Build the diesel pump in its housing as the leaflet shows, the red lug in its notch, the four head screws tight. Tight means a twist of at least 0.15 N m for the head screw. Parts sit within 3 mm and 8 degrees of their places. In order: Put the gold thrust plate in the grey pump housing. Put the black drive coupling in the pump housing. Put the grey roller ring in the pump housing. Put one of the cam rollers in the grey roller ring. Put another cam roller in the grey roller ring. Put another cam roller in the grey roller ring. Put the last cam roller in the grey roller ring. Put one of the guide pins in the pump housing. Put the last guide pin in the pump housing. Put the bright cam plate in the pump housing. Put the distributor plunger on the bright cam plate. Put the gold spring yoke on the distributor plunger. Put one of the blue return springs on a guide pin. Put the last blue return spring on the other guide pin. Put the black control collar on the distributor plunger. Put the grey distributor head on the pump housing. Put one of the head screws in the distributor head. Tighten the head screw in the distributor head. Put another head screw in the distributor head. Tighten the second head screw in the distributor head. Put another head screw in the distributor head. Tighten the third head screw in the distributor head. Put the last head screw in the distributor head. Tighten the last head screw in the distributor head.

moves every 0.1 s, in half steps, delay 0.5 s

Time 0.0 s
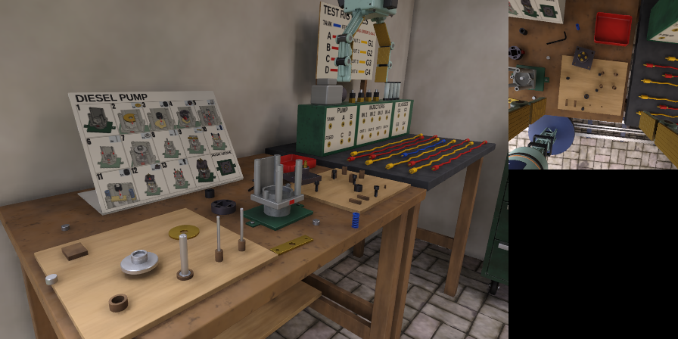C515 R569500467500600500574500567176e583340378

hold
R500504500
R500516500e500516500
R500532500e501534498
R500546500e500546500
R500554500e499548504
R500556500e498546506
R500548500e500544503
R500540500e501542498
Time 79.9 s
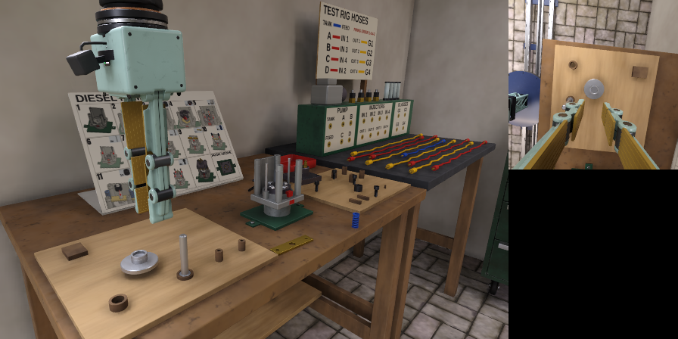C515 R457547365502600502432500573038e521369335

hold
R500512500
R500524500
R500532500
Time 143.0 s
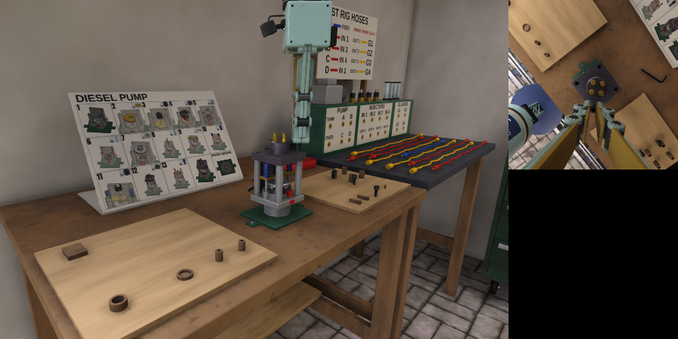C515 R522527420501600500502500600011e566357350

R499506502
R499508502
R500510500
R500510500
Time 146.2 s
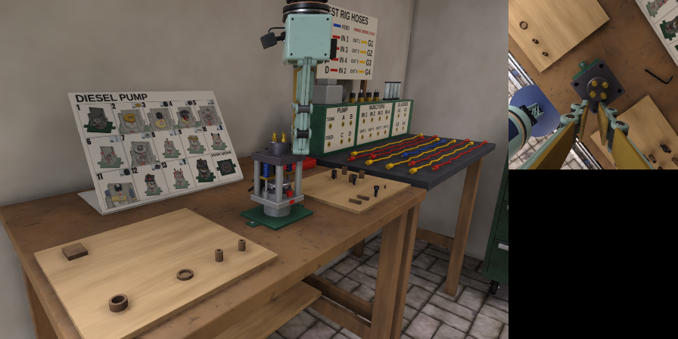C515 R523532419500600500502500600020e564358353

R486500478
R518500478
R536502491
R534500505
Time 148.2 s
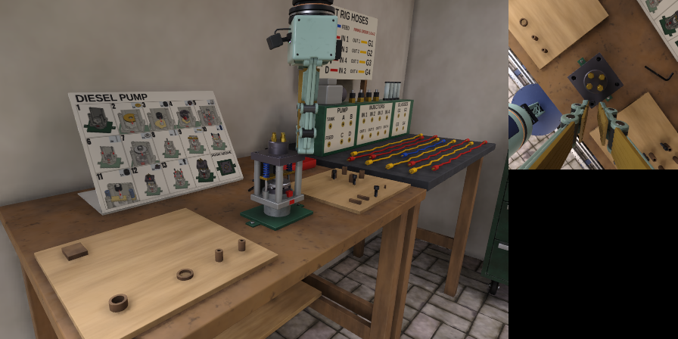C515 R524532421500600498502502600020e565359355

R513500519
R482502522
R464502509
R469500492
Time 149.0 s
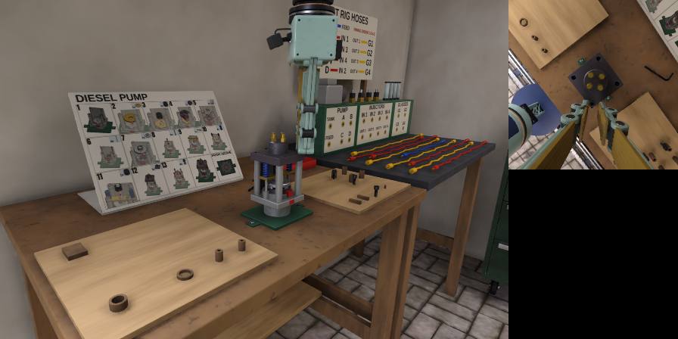C515 R524532421500600498502502600020e565359355

R513500519
R482500522
R464500509
R466502493
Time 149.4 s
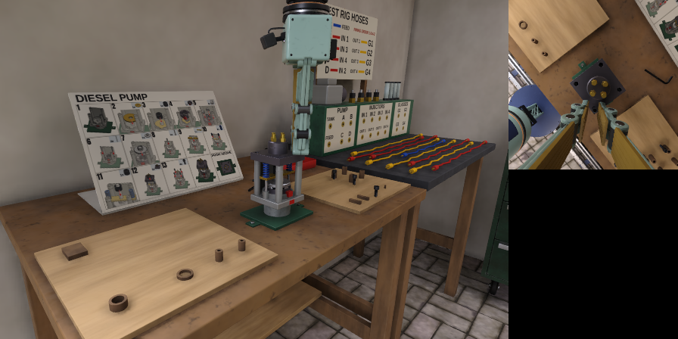C515 R523532419500600501502499600020e564358353

R488500479
R519500477
R537500490
R534500505
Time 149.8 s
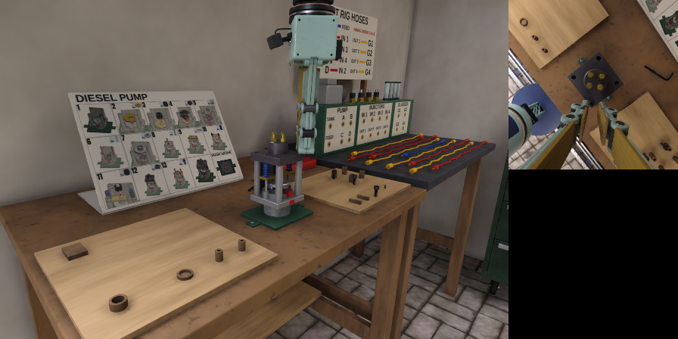C515 R524532421500600498502502600020e565359355

R516500519
R485504521
R464502509
R466504493
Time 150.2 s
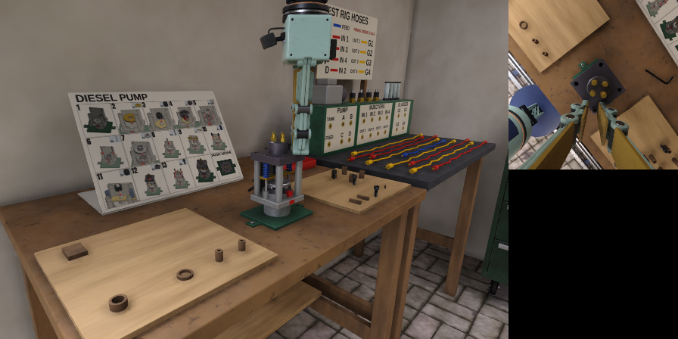C515 R523532419500600500502500600020e564358353

R484504478
R515504476
R537500490
R534500505
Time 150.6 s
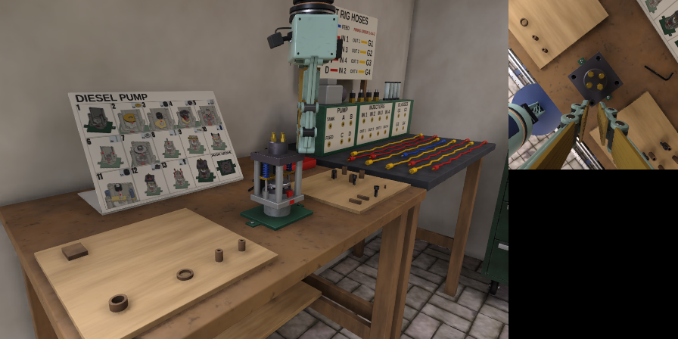C515 R525531421500600498502502600019e565359355

R519500518
R485504521
R466504510498498496500
R470508501501486498500
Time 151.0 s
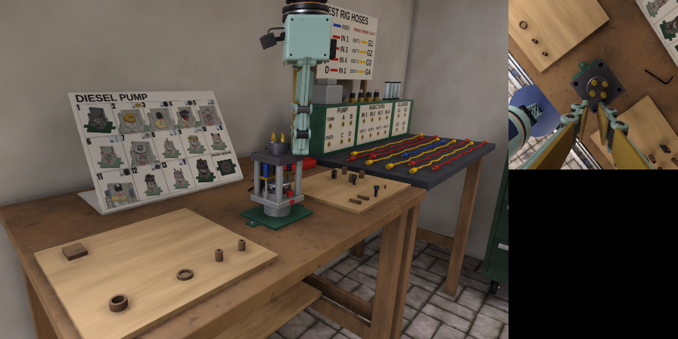C515 R523532419499600501502499600020e563358353

R487508493502470501500
R500508493504454505500
R502506494502448504500
R501506496502466501490
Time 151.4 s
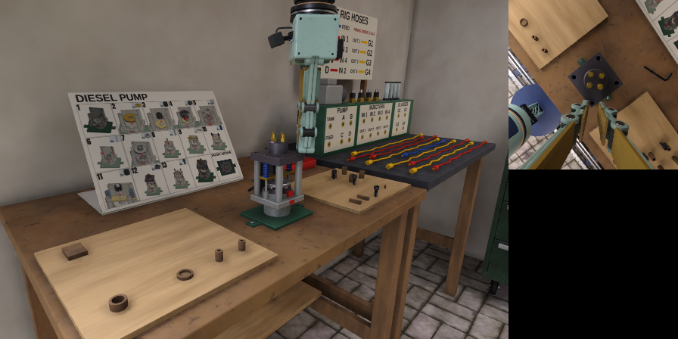C515 R525531421499600499502501600019e565358354

R500506497500488500500
hold
hold
hold
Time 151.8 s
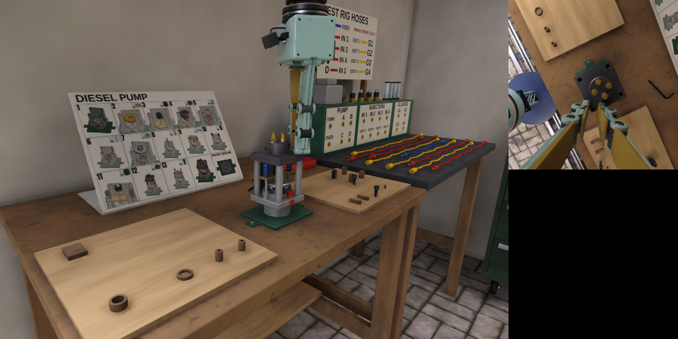C515 R522532420500600499476501597019e563359355

hold
hold
hold
R498504499500516500500
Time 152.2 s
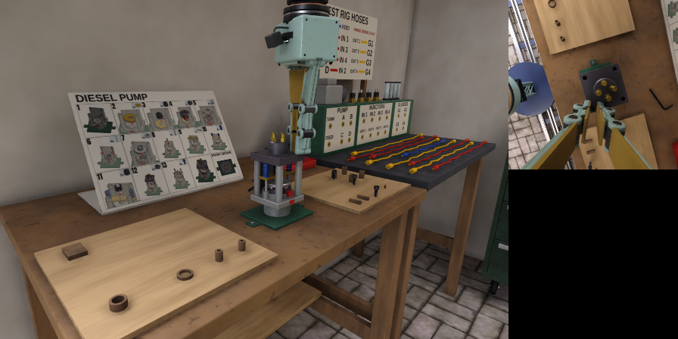C515 R522532420500600500466500594012e563359354

R498504499500532500500
R500504500498540499500
R500504500498542499500
R500504500500542500500
R501504498500540500500
R501504498498540499500
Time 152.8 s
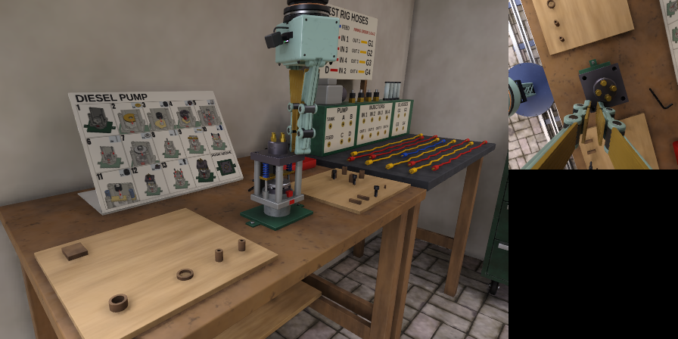C515 R522532420500600500470500595012e564359354

R501504498498542499500
R501504498498542499500
R503504500498540499500
R503504500498524499500
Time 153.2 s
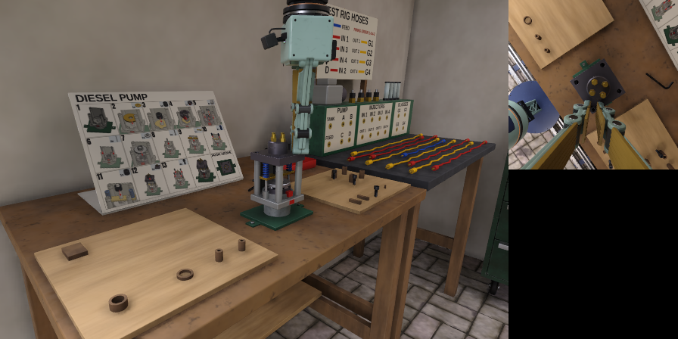C515 R522532420500600500498500600012e563359354

R503504500500510500500
hold
hold
R500500500500500500500
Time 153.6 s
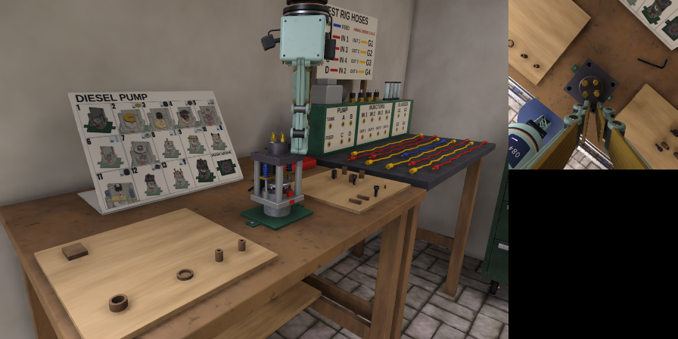C515 R522532420500600500527500596012e563359354

hold
hold
hold
R500500500500500500514
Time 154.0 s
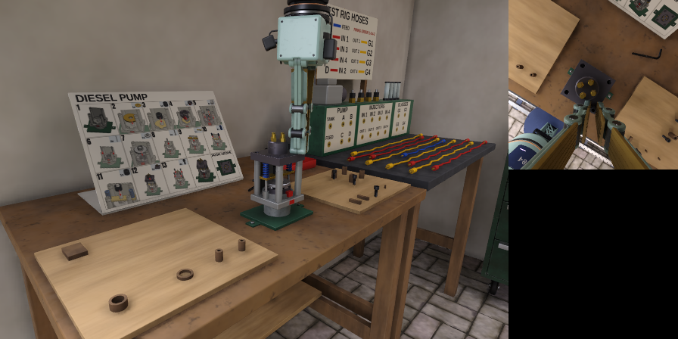C515 R522532420499600500538500593012e564359354

R500500500500500500507
hold
R500502500
hold
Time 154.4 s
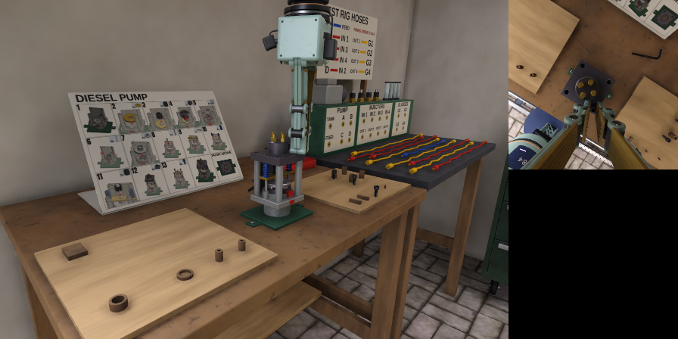C515 R522532420499600500538500593012e564359354

hold
R500502500500498500500
R500502500500472497500
R501504498500440497500
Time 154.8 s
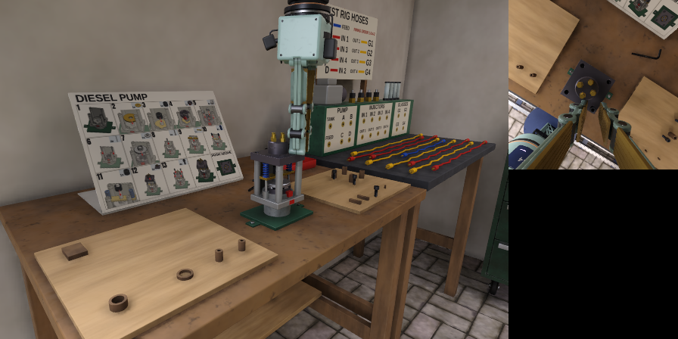C515 R522532420499600500538501593023e564359354

R501506498500422500500
R501506498500418500500
R500506497500418500500
R498506499498432499491
R501506498500464500491
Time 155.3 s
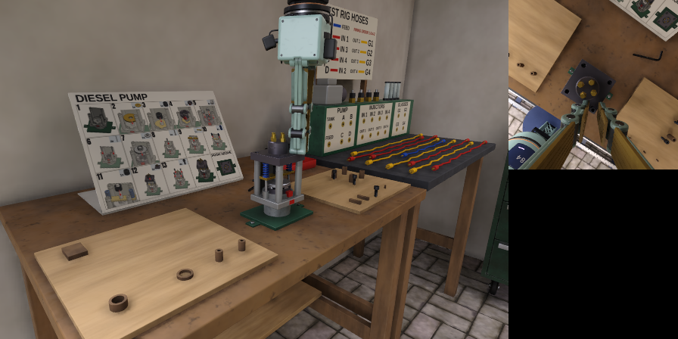C515 R522532420500600500530500595019e563359354

R498506499500490500481
hold
hold
hold
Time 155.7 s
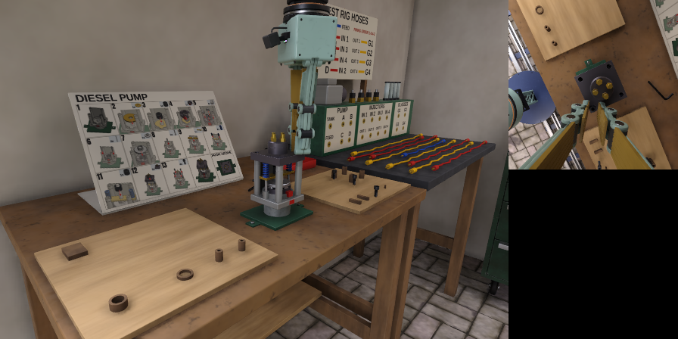C515 R522532420500600500480500598019e564359354

R498504499497508500500
R498504499499524502500
R498504499500536500500
R498504499498542499500
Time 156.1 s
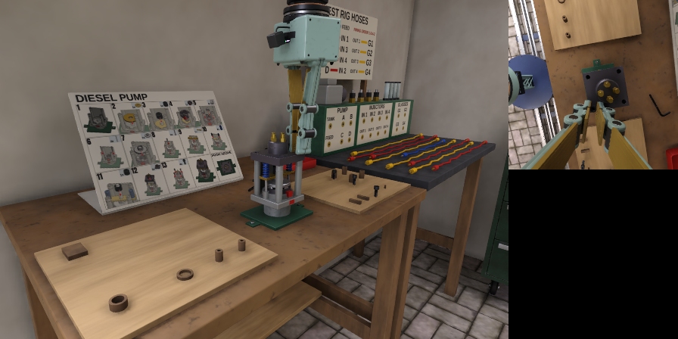C515 R522532420500600500457500590012e563359354

R498504499498542499500
R500504500499542502500
R500504500500542500500
R500504500498542499500
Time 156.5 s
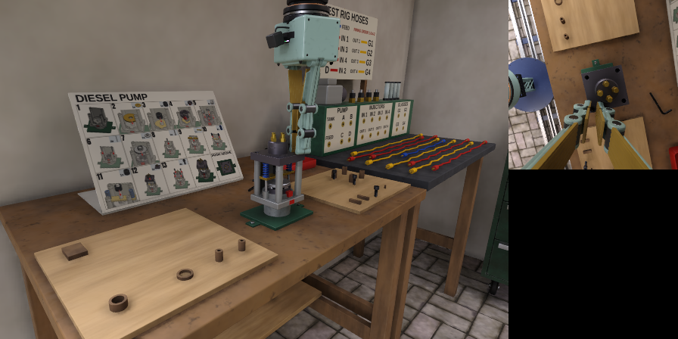C515 R522532420500600500463500593011e564359354

R498504499498544499500
R500504500498544499500
R500504500500544500500
R500504500498542499500
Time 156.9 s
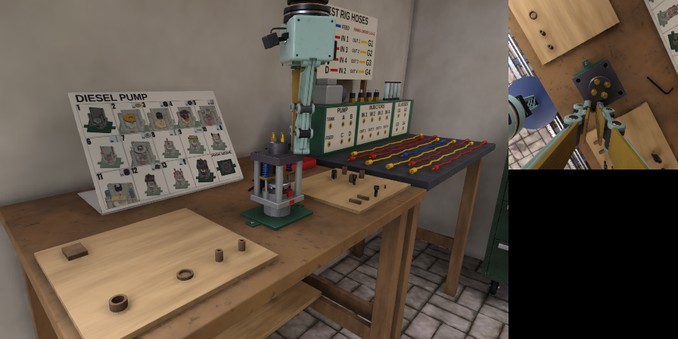C515 R522532420500600500491500600011e564359354

R500504500498536499500
hold
hold
R500504500498504499500
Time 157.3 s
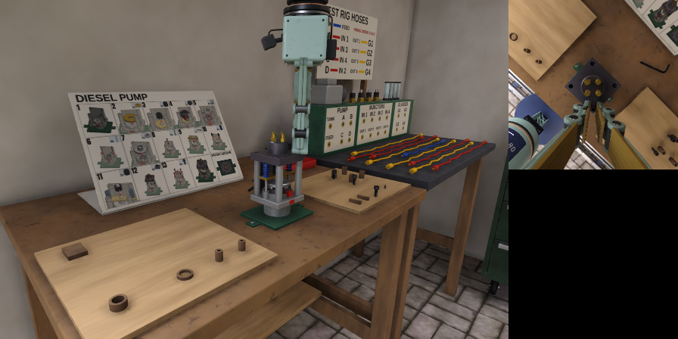C515 R522532420500600500520500598011e563359354

hold
R500500500500500500500
hold
hold
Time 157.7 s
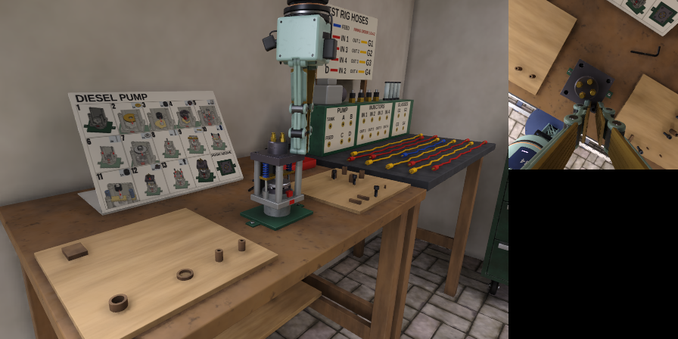C515 R522532420499600500541500591012e563359354

hold
R500500500500500500515
R500500500500500500507
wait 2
R500494500
R500478500498504499500
R502454501
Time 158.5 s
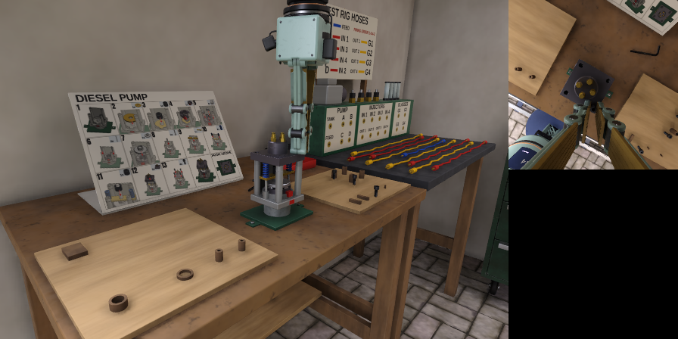C515 R522532420500600500541500591012e563359354

R508430503500500500500
R525430513500494500508
R567464531498484499500
R604508550498474499500
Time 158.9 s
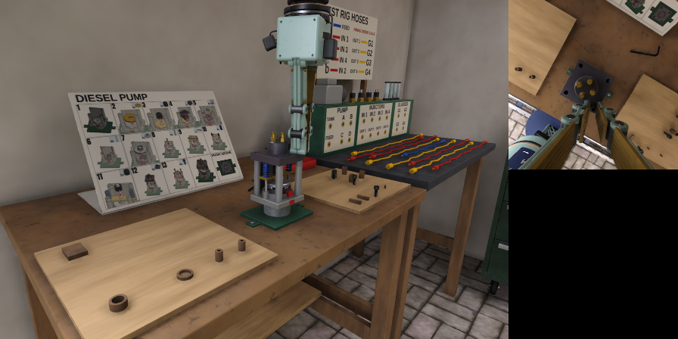C515 R522532420499600500541500591018e564359354

R620536559498472499500
R620544556501472498500
R616554554502472497500
R614564550504474495500
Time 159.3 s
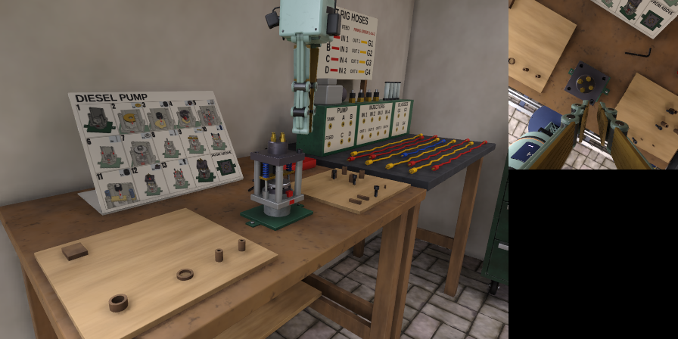C515 R525519421499600500541500591019e570355346

R607574547504476495500
R594584543504478495500
R573588535
R548582522505496494500
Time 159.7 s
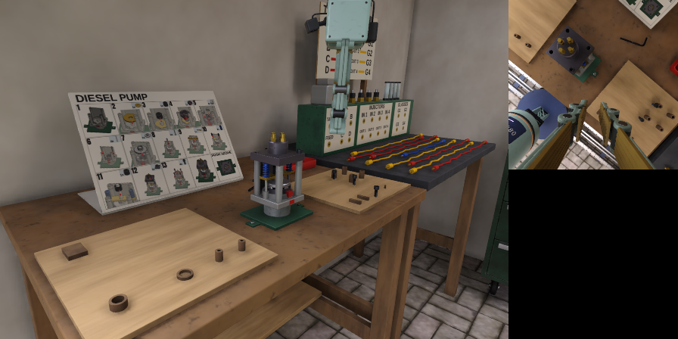C515 R545522431498600499525502597027e577356354

R525562510
R510540503
R504518501
hold
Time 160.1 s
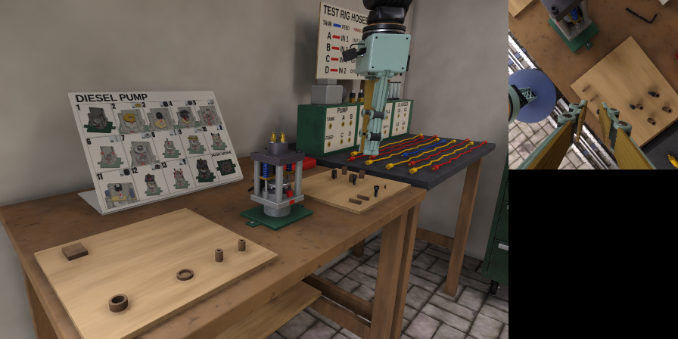C515 R570539442497600498504502600027e584362371

hold
R500514500
R500530500
R499538502
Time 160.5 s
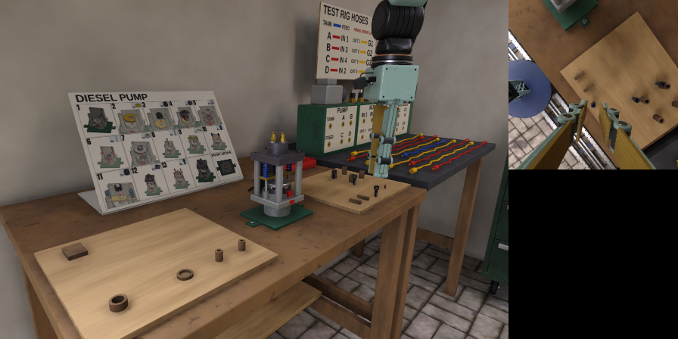C515 R577552445499600499502501600027e586369383

R500532503
R500526500
R501518498
R501508498
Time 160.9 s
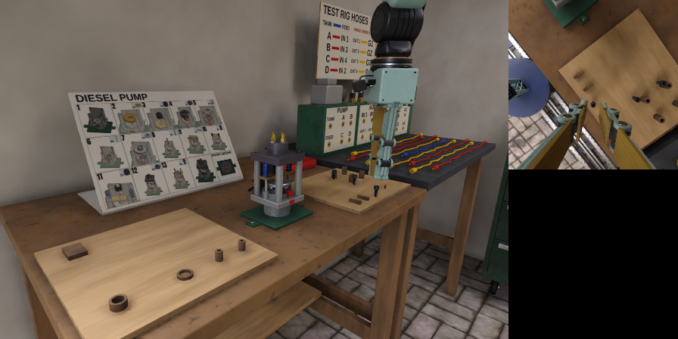C515 R577553446500600500502500600027e585369384

hold
hold
R500500500500500500473
hold
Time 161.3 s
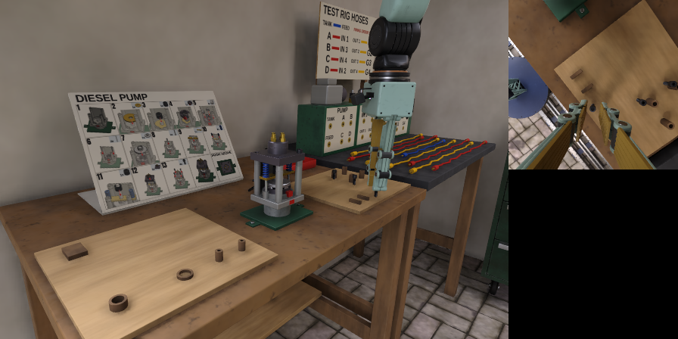C515 R577561446500600499502501600027e584373390

hold
hold
hold
hold
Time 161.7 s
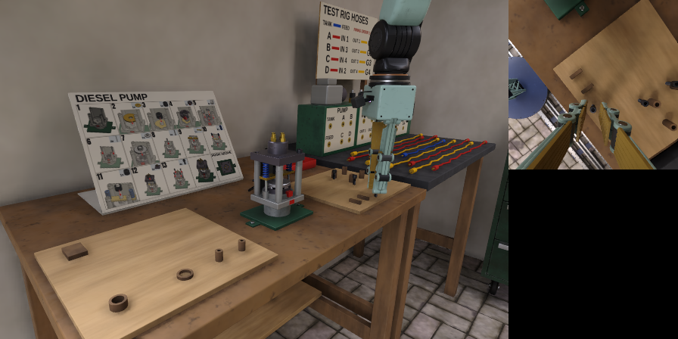C515 R577562446500600500502500600027e584373390

hold
hold
R498482499
R494458498
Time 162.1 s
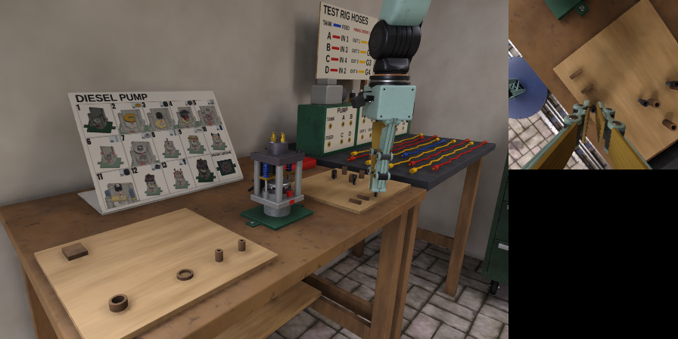C515 R577562446500600500502500600012e584373390

R479428492
R459410488
R435402480498498499500
R419406476
R406416469
R400422468
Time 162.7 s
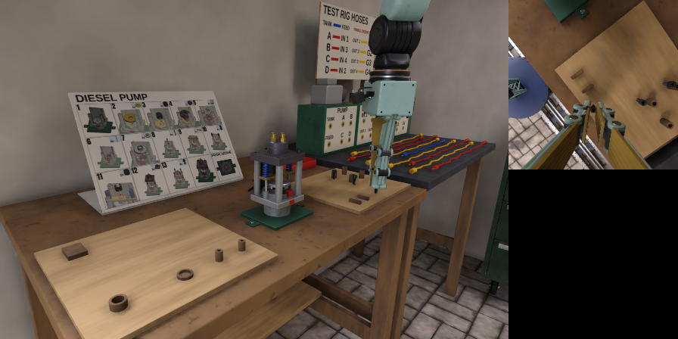C515 R576558445500600500503500600011e584371387

R393432467
R390438465
R387444465
R384450463
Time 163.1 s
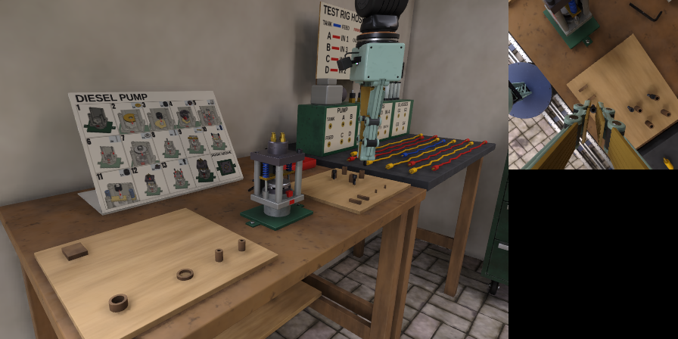C515 R564538442501600501502499600011e580362368

R380460461
R379472460
R379492462
R385516464
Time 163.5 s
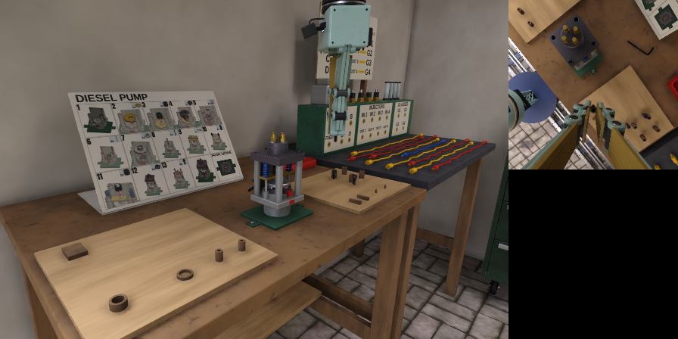C515 R542523434502600501502498600011e574357354

R418546473
R456566486
R485562497
R496544499
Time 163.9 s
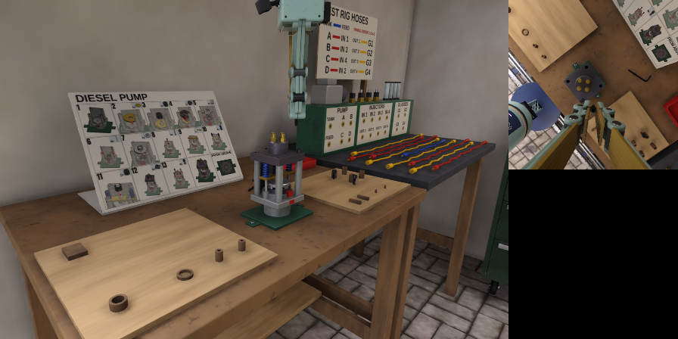C515 R518513426502600501502499600011e566356347

R500520500
R500506500
hold
hold
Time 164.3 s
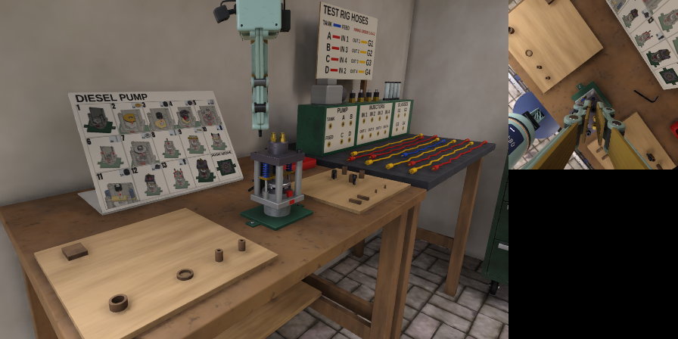C515 R500521421502600500502500600011e555360351

R500502500
R500504500
R500506500
R500508500
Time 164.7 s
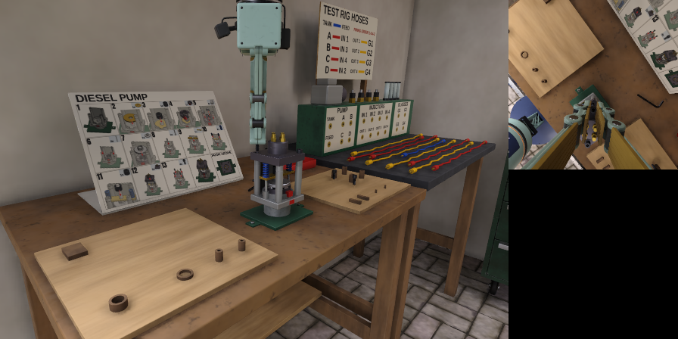C515 R500527421500600500502500600011e554361354

R500510500
R500510500
R500510500
R500510500
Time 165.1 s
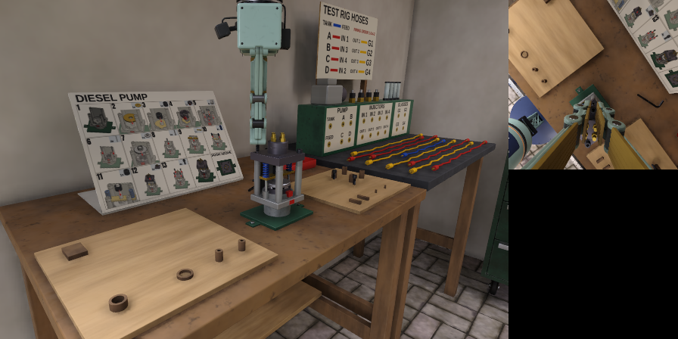C515 R500527421500600500502500600011e553361354

R500510500
R500508500
R500508500500502500514
R500506500500502500507
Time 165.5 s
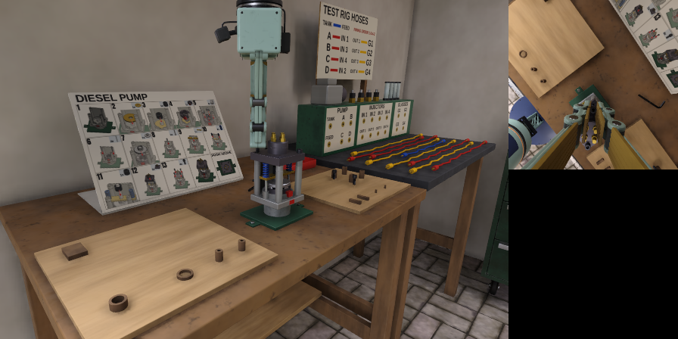C515 R500529421500600500502500600011e553362355

R500502500500500500500
hold
hold
R503500500
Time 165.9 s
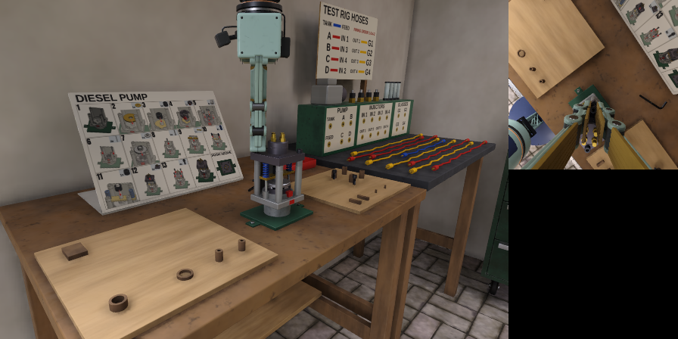C515 R500531421500600500502500600011e552363356

R506500499
R506500499
hold
hold
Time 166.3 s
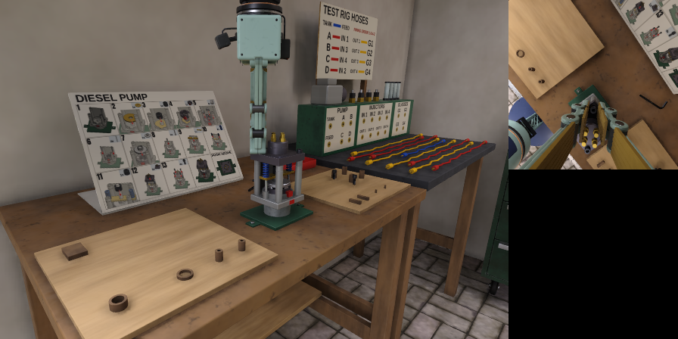C515 R500532421500600500502500600019e551363357

R503500510
R500500517
R481500513
R463502508
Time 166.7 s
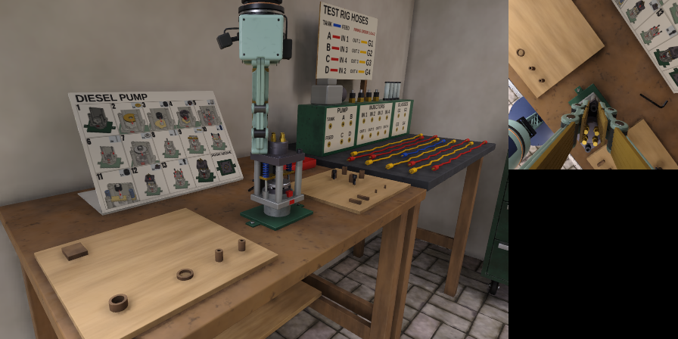C515 R501532420500600500502500600019e552362356

R466502493
R486502478
R516500477
R536500491
R535500506
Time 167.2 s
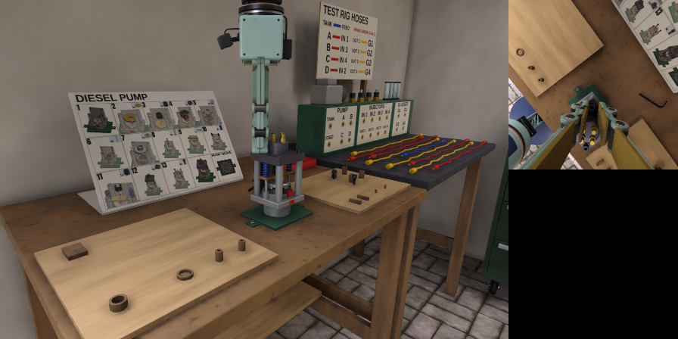C515 R500532422500600499502501600020e551363358

R515502521
R482502522
R463502508
R466502493
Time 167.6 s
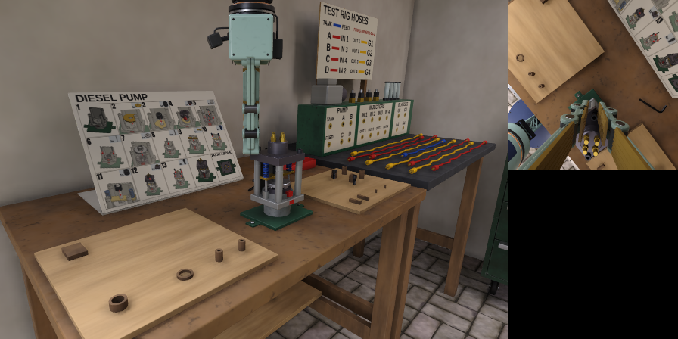C515 R497532420500600501502499600020e550363356

R488500479
R516502477
R536500491
R535500506
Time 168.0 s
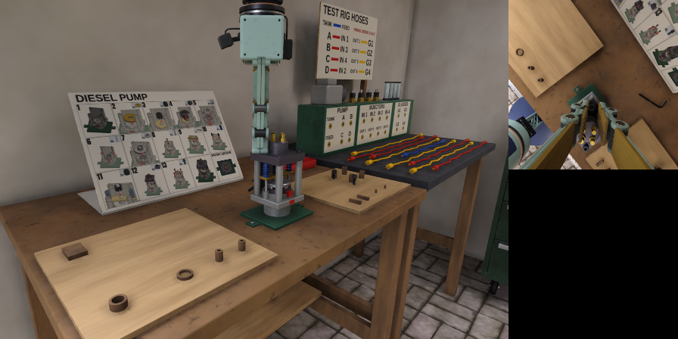C515 R500532422500600499502501600020e551363358

R515502521
R482502522
R464502509
R466502493
